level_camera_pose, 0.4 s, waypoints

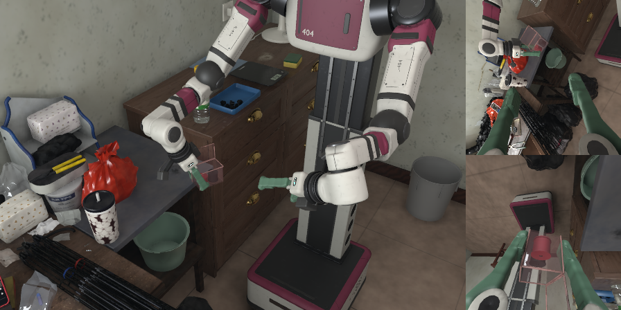R -112 826 1039, 33 92 20, -52 0 85, 49. L 102 659 788, -53 56 64, 81 56 18, 80. Camera 944, -1 58 81, 100 1 0
R472706510533592520448500585049 L526665447447556564581556518080

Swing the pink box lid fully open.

R463711530531592524438500578035 L526665447448556564581556518100
